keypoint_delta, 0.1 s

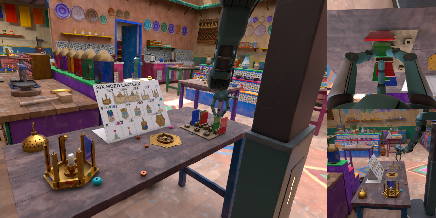R 352 349 1111, 0 100 0, -98 0 -18, 27, tips 0 -21 152, 19 11 153, -19 11 153. Base. Camera 466, 2 29 96, 100 -6 0

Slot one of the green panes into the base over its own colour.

R500511500505500501496500499t500500500i501500500m500500500 B500500500
